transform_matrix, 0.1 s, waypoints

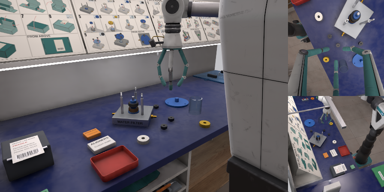R 489 -276 174, -1 0 -100, 66 -75 0, 54, tips 0 -33 200, 29 16 199, -29 17 199. Base. Camera -56 272 408, 75 -56 -35, -60 -80 -2
matrix: 0.752 0.659 -0.010 0.489 0.659 -0.752 -0.003 -0.276 -0.010 -0.004 -1.000 0.174; gripper: 0.054; thumb: 0.000 -0.033 0.200; index: 0.029 0.016 0.199; middle: -0.029 0.017 0.199
base: 0.000 0.000 0.000

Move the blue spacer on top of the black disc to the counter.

matrix: 0.760 0.650 -0.004 0.601 0.650 -0.760 -0.002 -0.182 -0.005 -0.001 -1.000 0.171
base: 0.001 0.000 0.000
